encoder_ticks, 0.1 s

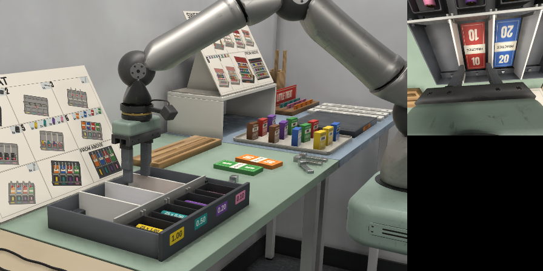R joints -30 45 10 77 -8 59 41, 542 367 67, 0 0 -100, 0 100 0, 50. Torso joints 449. Base. Camera -153 1290 415, 49 -84 -22, -86 -50 2
1702,2557,2157,2921,1958,2717,2515,50,449,0,0,2048

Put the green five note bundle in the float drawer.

1739,2513,2160,2973,1969,2719,2487,50,449,0,0,2048
